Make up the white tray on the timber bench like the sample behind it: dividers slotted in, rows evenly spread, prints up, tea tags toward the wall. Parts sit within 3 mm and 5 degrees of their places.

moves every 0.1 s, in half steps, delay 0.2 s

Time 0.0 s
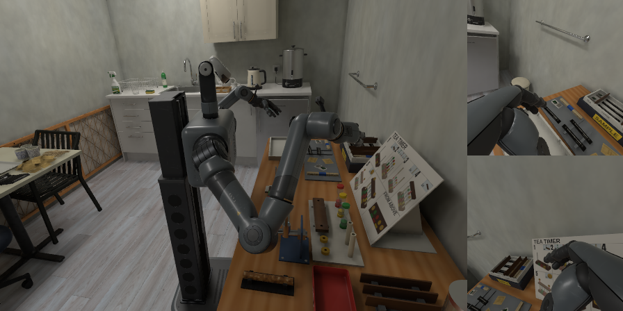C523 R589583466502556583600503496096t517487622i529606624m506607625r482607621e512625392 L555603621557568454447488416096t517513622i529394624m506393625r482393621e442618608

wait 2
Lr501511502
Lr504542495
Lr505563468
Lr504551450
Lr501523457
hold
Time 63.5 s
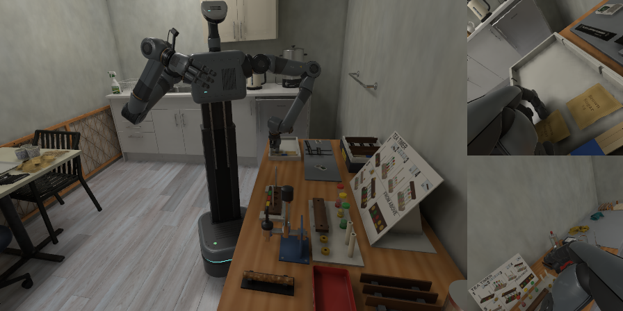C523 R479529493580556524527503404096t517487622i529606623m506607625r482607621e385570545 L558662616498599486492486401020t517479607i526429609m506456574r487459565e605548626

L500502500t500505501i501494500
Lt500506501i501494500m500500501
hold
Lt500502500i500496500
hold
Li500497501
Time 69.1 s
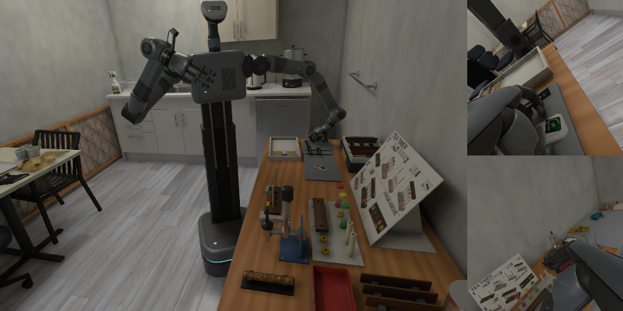C523 R478529493580555524527503404096t517487622i529606623m506607625r482607621e385570545 L630663648500600500600500497024t517482607i526426608m506456575r487460567e602547639

Lt500494500i500504500
Lt500505500i500502500m500500499r500500499
Lt500504499i499504499m500500497r500500497
Lt500502500i499504499
Lm500500497r500500497
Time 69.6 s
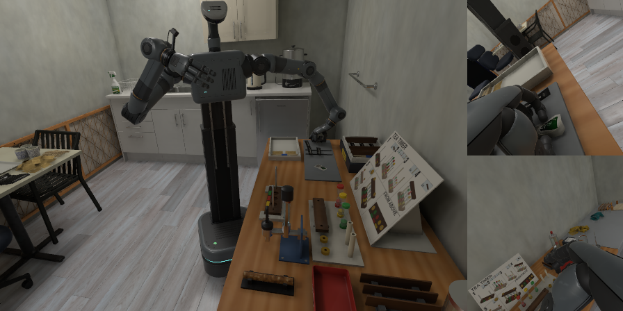C523 R478529493580555524527503404096t517487622i529606623m506607625r482607621e385570545 L629663648500600500600500497012t517475607i525437608m506456574r487460566e602547639

Li500503500m500500497r500500497
Lt501498500i500503500m500500497r500500497
Lt500498500m500500497r500500497
Lt500497500i500503500m500500497
Lm500500497r500499498
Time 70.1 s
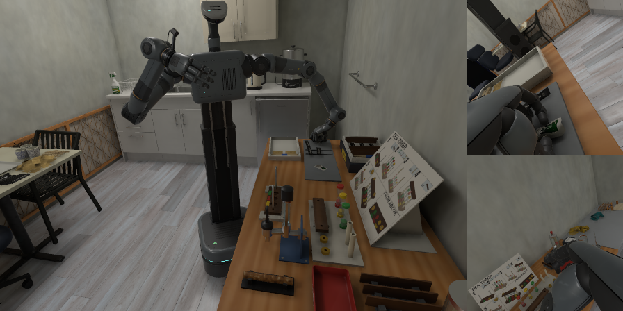C523 R479529493580556524527503404096t517487622i529606623m506607625r482607621e385570545 L630664648500600500600500497007t518472606i525442607m506456569r487460561e602547639

hold
Lr500498499
Lt500500501m500500501r500499501
Li500500501m500500502r500500502
L500494500m500500503r500501503
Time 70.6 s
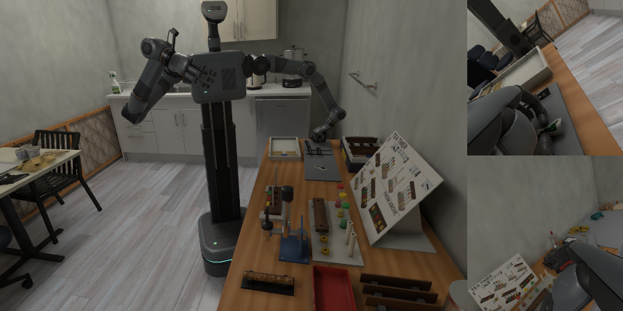C523 R479529493580556524527503404096t517487622i529606623m506607625r482607621e385570545 L630664648500600500600500497003t518470606i525444607m506456566r487458559e602547639

L498478501499502498500m500500503r500501503
L490462502502510495500i500501500m500500503
L470452502505526487500m500500503r500500502
L451454502510540478500r500500502
L442466501518546471500
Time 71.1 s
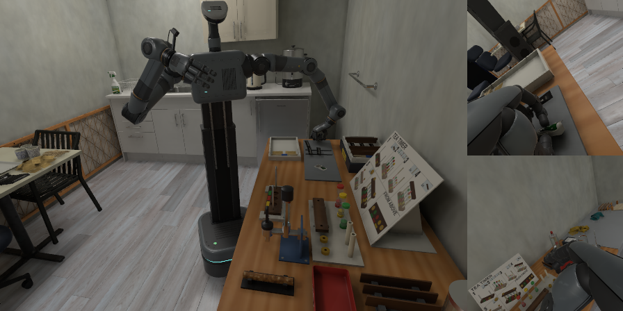C523 R479529493580556524527503404096t517487622i529606623m506607625r482607621e385570545 L627657649505600502599495487003t518470607i525444608m506456571r487459563e604534638

L439478500520548470500m500500501
L436486499521550478500r500500501
L437490501521552489500m500500501
L438496503520556500500
L436500503519556509500
